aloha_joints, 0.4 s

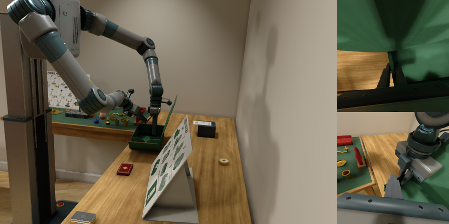R joints 36 -2 -95 86 -2 -46 52, 431 310 102, 41 66 -63, 85 -53 0, 0. L joints 68 44 -121 94 63 -47 69, 495 318 29, 0 1 -100, 6 -100 -1, 16. Torso joints 915. Base. Camera 822 -1318 610, -14 95 -26, 98 16 6
[1.180, 0.769, -2.112, 1.643, 1.108, -0.828, 1.201, 0.13, 0.624, -0.028, -1.660, 1.501, -0.040, -0.807, 0.907, 0.00, 0.915, 0.000, 0.000, 0.000]

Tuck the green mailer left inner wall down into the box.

[1.178, 0.769, -2.112, 1.642, 1.106, -0.826, 1.202, 0.13, 0.635, -0.028, -1.659, 1.523, -0.021, -0.834, 0.900, 0.00, 0.916, 0.000, 0.000, 0.000]
